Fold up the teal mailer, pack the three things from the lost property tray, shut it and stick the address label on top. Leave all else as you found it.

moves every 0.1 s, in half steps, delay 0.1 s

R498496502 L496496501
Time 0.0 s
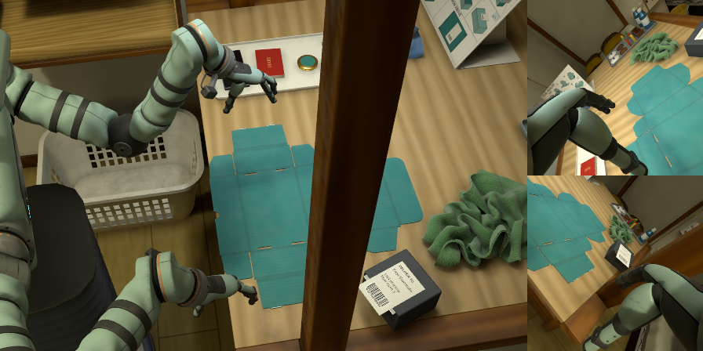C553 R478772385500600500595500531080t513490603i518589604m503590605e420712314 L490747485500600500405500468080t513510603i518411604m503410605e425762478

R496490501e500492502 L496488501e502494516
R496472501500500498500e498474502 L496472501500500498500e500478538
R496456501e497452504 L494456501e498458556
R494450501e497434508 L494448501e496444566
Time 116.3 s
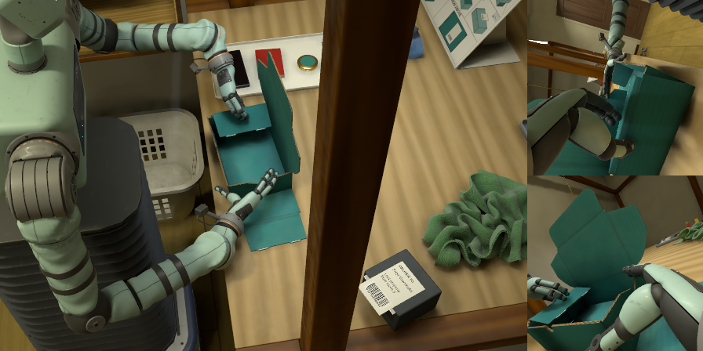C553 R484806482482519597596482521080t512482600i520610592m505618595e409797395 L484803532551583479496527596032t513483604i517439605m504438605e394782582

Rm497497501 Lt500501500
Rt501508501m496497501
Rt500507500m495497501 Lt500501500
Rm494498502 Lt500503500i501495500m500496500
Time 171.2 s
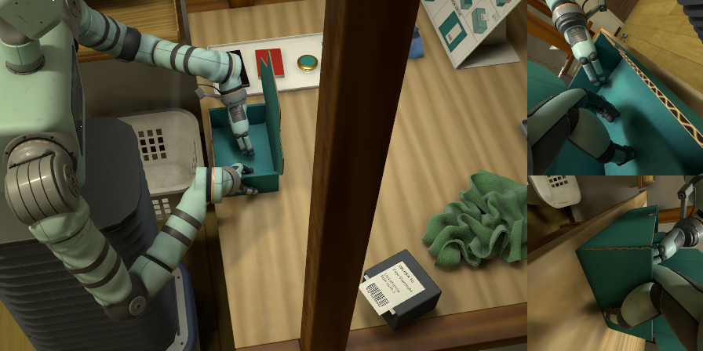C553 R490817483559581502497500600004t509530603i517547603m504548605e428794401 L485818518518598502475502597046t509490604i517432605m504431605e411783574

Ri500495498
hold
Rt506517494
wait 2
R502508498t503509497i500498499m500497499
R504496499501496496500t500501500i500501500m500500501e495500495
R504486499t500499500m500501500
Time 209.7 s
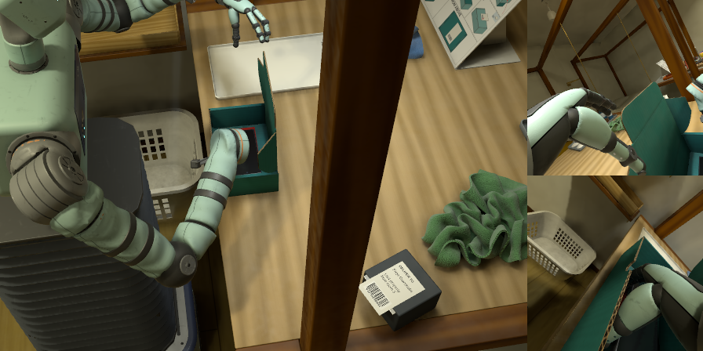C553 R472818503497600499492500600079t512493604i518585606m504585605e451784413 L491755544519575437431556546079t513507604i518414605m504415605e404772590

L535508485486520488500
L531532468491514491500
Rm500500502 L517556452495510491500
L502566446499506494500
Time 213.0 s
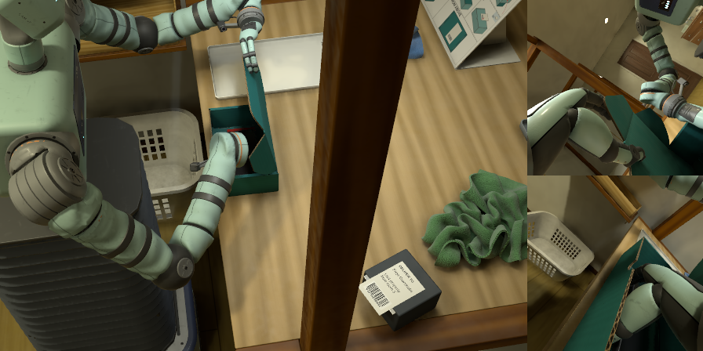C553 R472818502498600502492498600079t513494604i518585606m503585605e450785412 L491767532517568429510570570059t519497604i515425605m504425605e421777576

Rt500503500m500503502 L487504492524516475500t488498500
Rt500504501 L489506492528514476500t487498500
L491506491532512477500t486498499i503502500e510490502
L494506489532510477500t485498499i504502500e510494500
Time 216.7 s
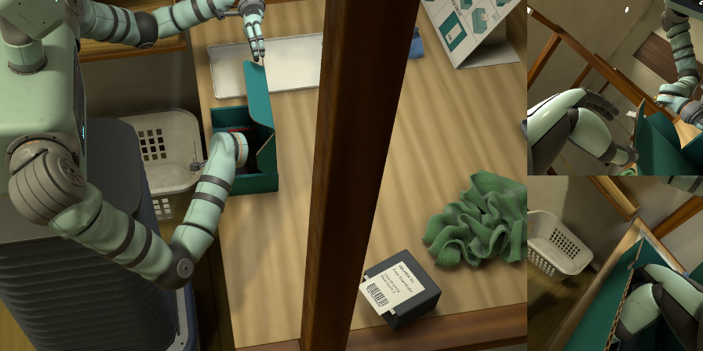C553 R472818503498600502493498600075t513497604i518585606m504585606e450785412 L496758539515564425489577563051t512493605i517429605m504429605e422773580

Rt500499501 L519504521493484529500t500499500i500501500m500501500
Rt500498500 L519512519493484529500t500492500i500505500m500503500
Rt500499500m500503501 L518518517491484529500t500503500i500498500m500499500
Rt501501500 L516520515493484529500
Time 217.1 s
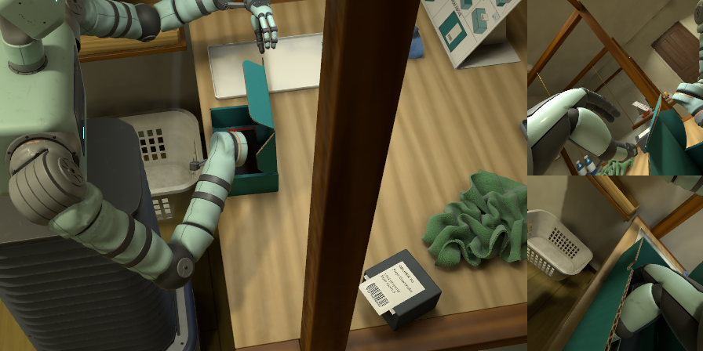C553 R472818503498600502493498600075t513497605i518585606m504584605e450785413 L500760543510563423465575557042t513487605i517433605m504432605e422772581

L514518514493484529500
Rm500504500 L516520515493484529500
L516522515493484529500
L514522514493484529500
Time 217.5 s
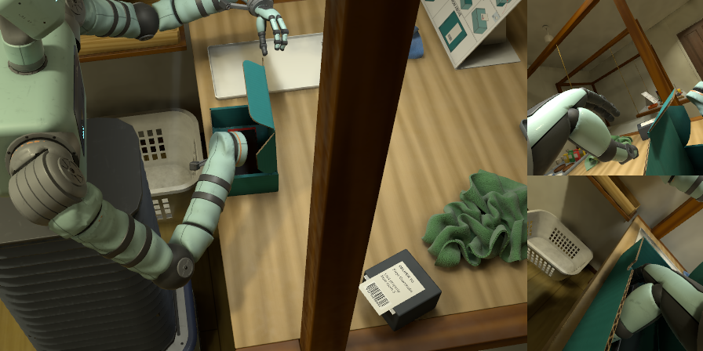C553 R472818503498600501493498600075t513497604i518585606m504584605e450785413 L504764546505560420442567547048t513491605i517431605m504430605e421771583

Rm500504501 L514524516493484529500
L514526514493484529500
Rt502501500 L512530512493484529500
L511536508494484527500
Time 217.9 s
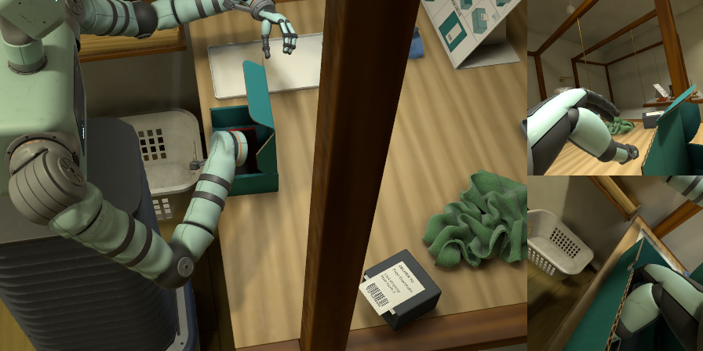C553 R472818503498600501493499600075t513497604i518585606m504584605e450785413 L506769549501557418426555537048t513491605i517431605m504430605e420771583

Rm500505501 L502554498495488521500
L492564489498492516500
L470544485499496508500
L451516486
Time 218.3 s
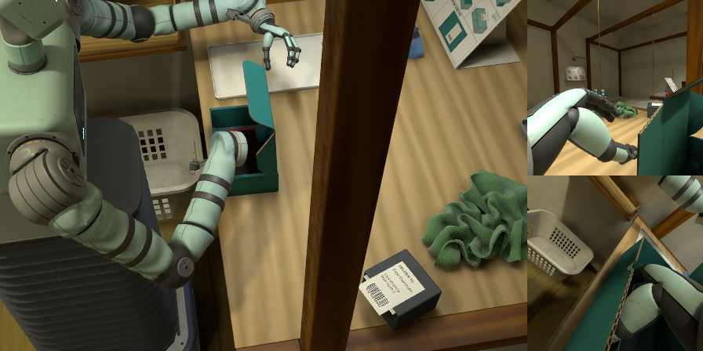C553 R472818503498600501493499600075t513497604i518585606m504585605e450785413 L507781549499554416414543528048t513491605i517431605m504430605e417774582

Rm499505501 L446504482e447524500
L450502472e452522495
L460500457t502502500
L472498447t504502500
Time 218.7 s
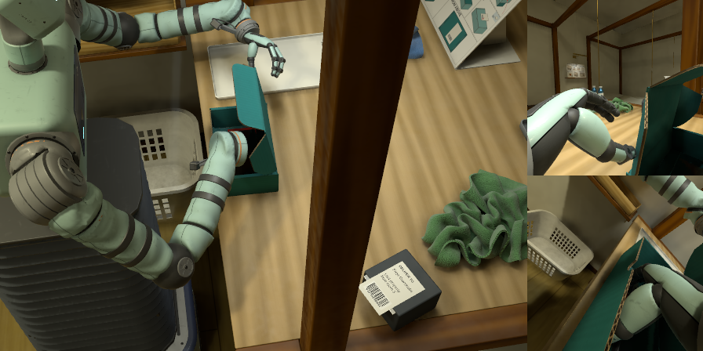C553 R472818503498600501493499600075t513497604i518585606m504584605e450785412 L496784545500554416414542527046t510489605i517431605m504430605e406779582

Rm499506502 L486500443t504503500
R498512498 L498498449t505502500
L504492486
Rt500498501m500507501 L506488527t504500500
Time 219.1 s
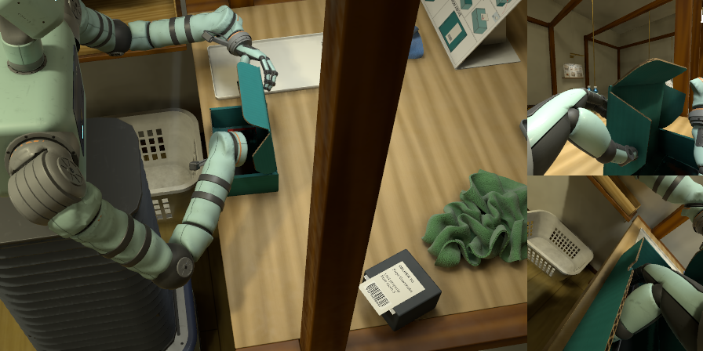C553 R472818503498600502493498600075t514497604i518585606m503584606e450784412 L493784533499554416414542528049t511492604i517430605m504430605e403782579

Rt499496500 L511484544i501500500
Rm500506500 L517482547
Rt499497499m500507500 L522482544t501498500
L524482538t500498500
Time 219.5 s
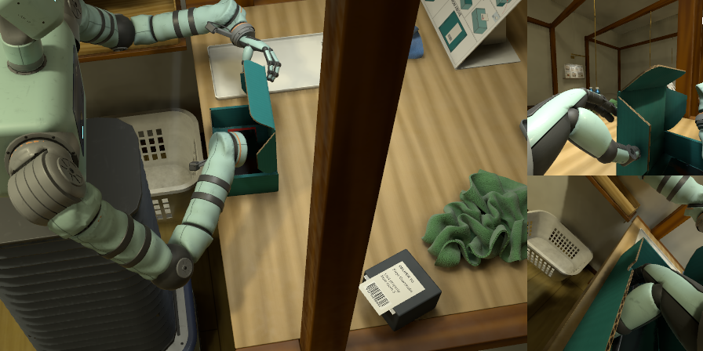C553 R472818503498600502493498600077t513495605i518585606m503585606e450785412 L496780542499554416414542528050t515493604i518430605m504430605e407778583

Rt499497500m500507500 L517488523t498499500
Lt498499500
hold
Rm500507500
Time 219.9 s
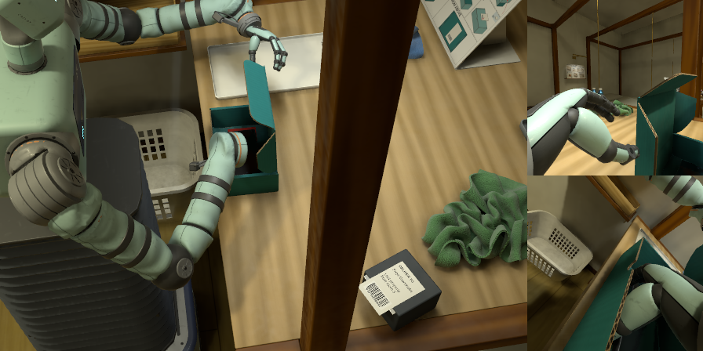C553 R472818503498600502493498600080t513492604i518585606m504585606e450785412 L499779546499554416414542528049t514492604i518430605m504430605e409776584

R498510500t500503501i500499500m500502500
R498496500t500509501i500493500m500494500 L500498502
R498476498t500513501i500490500m500489500
R503438492t500511500i500490500e526480500 L498496500
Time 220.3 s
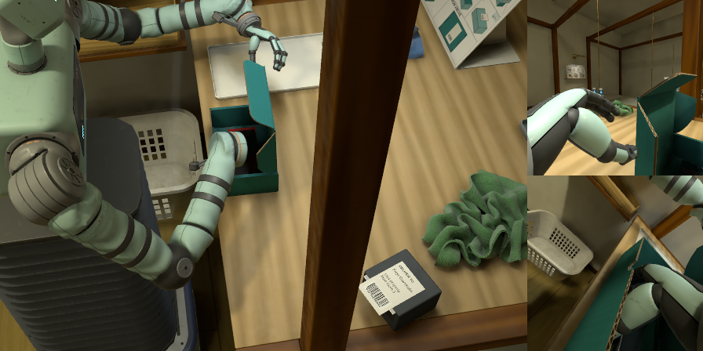C553 R472817503497600500493499600072t513497605i518580606m503583606e451784412 L499779547499554416414542528048t513491604i518430605m504430605e409776584

R511410481500500502500t500508499i500491499m500489499
R513402468503502505500t500502499i500497499m500495499
R515406458507508507500t500503500i500497500m500496500
R516412446513514510500t500508500i500495500m500497500
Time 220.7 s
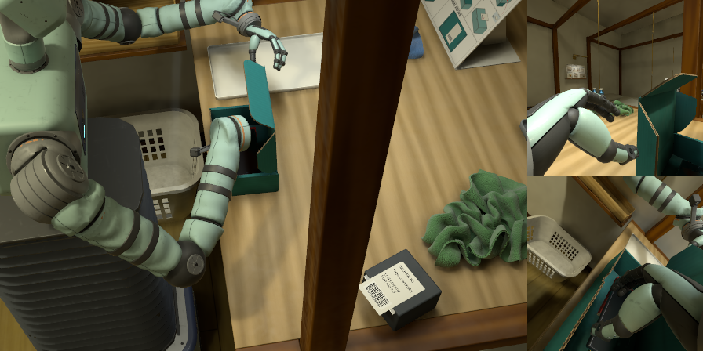C553 R474802499496600501494499600052t513507605i518571605m503571605e457779409 L499779547499554416414542528048t513491604i518430605m504430605e408776584

R516418434516518515500t501524497i500485499m500492499e502482438
R515428427520520517500t500503500i500497500m500499500
R516436425522520517500t500494500i500504500m500502500
R517444432522522517500m500504501
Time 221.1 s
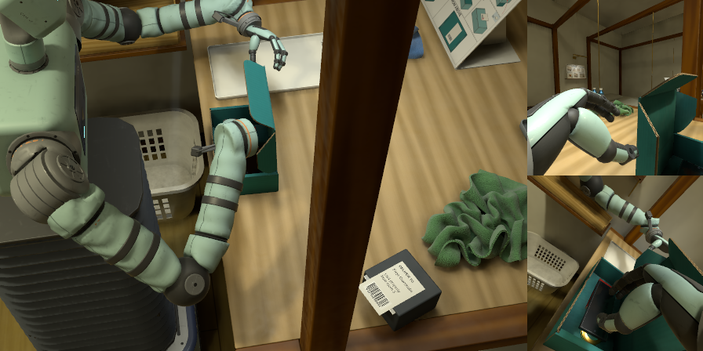C553 R477784487488598514507487599030t513521604i518561605m503566604e458774396 L499779547499554416414542528048t513491604i518430605m504430605e408776584

R517454440522522517500
R520464450522522517500e466508460
R523472459522522517500
R523480469522524517500
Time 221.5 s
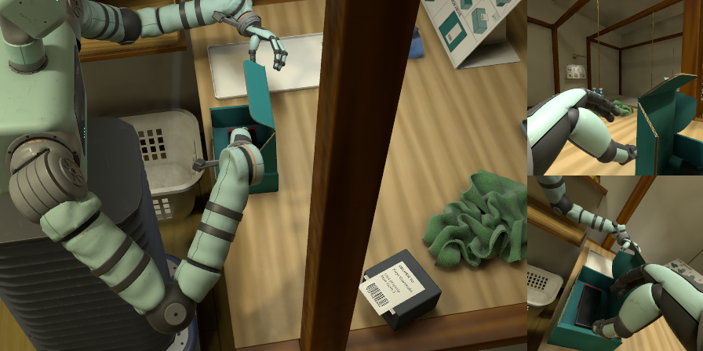C553 R481774475480593532525474593048t513509605i518569605m503570605e452774384 L499779546499554416414542528048t513491604i518430605m504430605e409776584

R524486477522524517500
R525492484522522517500
R526498488522522516500
R527502494522524516500
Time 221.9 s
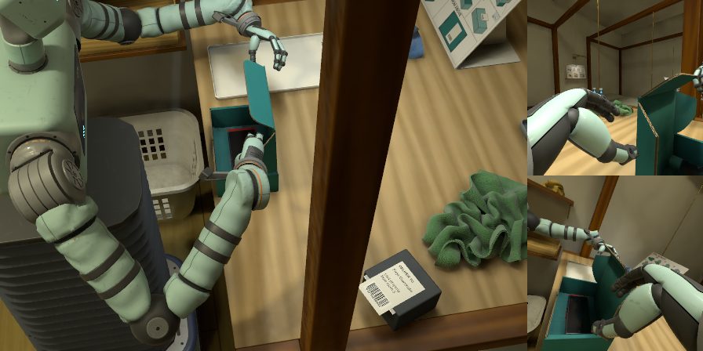C553 R487771470475583550545464582048t513509605i518569605m503570605e445777381 L499779546499554416414542528048t513491604i518430605m504430605e409776584

R527506498522524517500
R528508502522522516500
R530510505522522516500e475532533
R529510509520522515500e476532537
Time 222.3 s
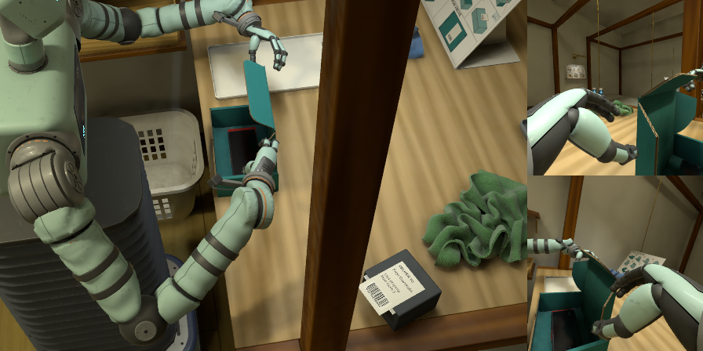C553 R493772470475570567563458566048t513509605i518569605m503570605e439783384 L499779546499554416414542528048t513491604i518430605m504430605e409776584

R532514513520522515500
R538522530516518513500
R540528545513514508500
R525518532
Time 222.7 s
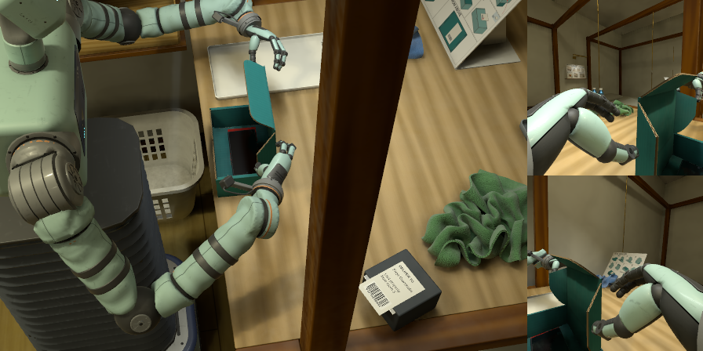C553 R501775474479556580576458549048t513509605i518569605m503570605e436789393 L499779546499554416414542528048t513491604i518430605m504430605e409776584

R506504511502504500500
hold
R496496497
hold
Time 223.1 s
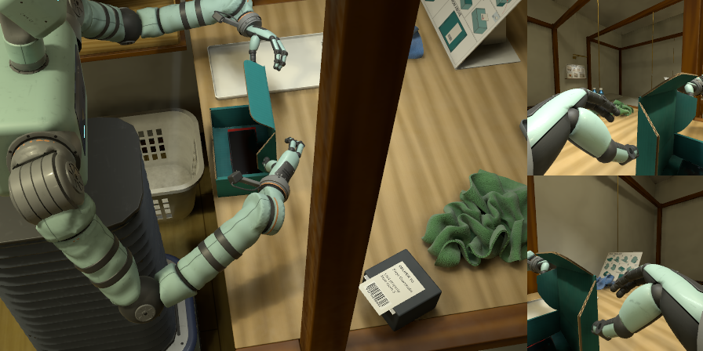C553 R505778479481553583579458545048t513509605i518569605m503570605e436790397 L499779546499554416414542528048t513491604i518430605m504430605e409776584

hold
hold
R498496498
hold
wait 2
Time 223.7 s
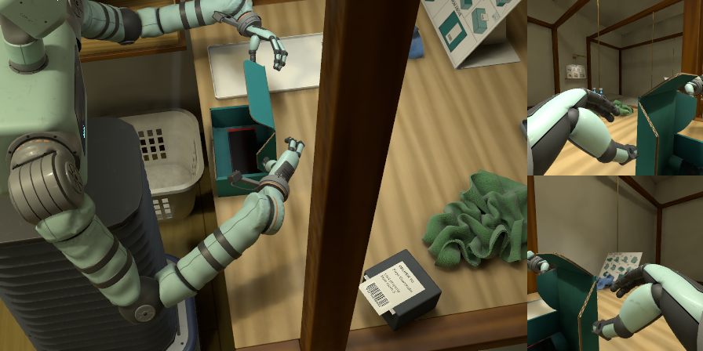C553 R505778479481553583579458545048t513509605i518569605m503570605e436790397 L499779546499554416414542528048t513491604i518430605m504430605e409776584

R486496512 L487494478
R474494526500500502500 L476492460500500502500
R471494530 L476494460
R476496527 L483496467
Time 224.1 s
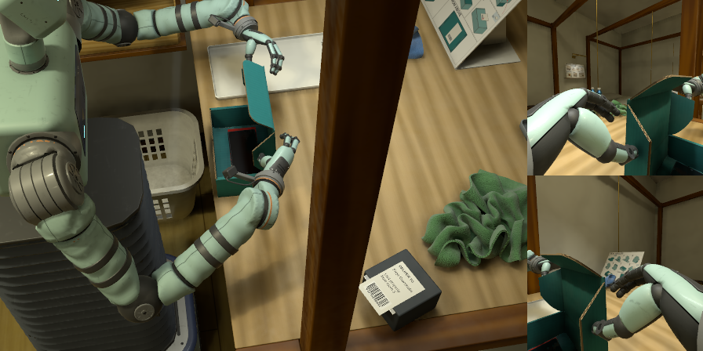C553 R502777482481553582579459545048t512508605i518569605m503570605e435791398 L496778541499554416413541528048t512491604i518430605m504430605e406777584

R484498522 L488498472
R489500519500500498500 L491498476500500498500
R480504509502500486500 L484502483502500486500
R471508502502502472500t502501500e455520513 L473508492502500472500
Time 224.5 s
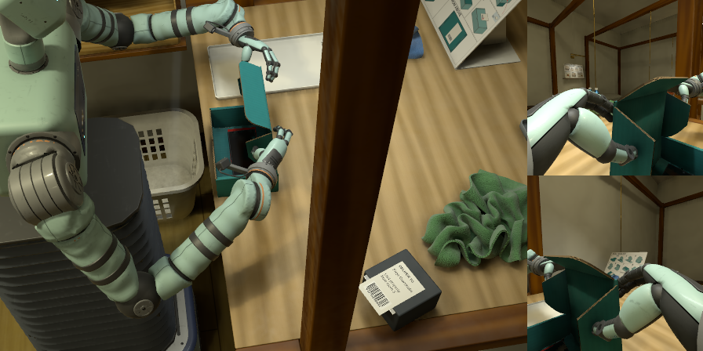C553 R498778487483554583577455545049t512508604i518569605m503570605e432793401 L493779536501554416415545528048t512491604i518430605m504430605e403780582

R466510497503502466500e448520512 L466512495503500466500
R466512497503500466500e450516509 L466512495503500466500
R470514497503498466500e452512507 L471514493503500466500
R474518498505500466500e457510505 L475516494503500466500
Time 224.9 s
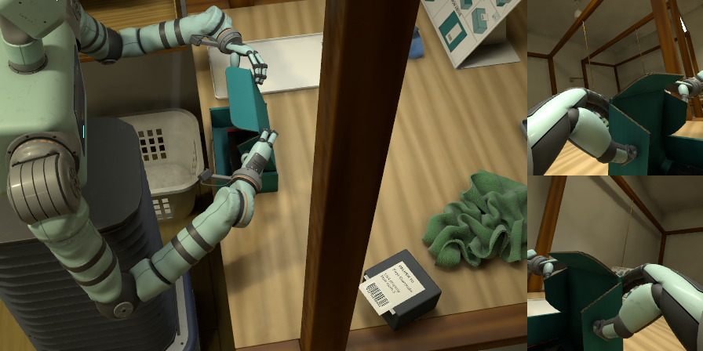C553 R492781487496555584566438543048t513509604i517570605m503570605e423796403 L488782535514555417427562529048t512491604i518430605m504430605e396786576

R474520496505500466500e462506494 L475518494503502468500t501500501i499501500
R474520496503500466500e470504487 L474520496503502466500
R478520499503500466500e470504495 L478522497503500466500
R478524499503498466500t499500500e471504502 L481524495503500466500
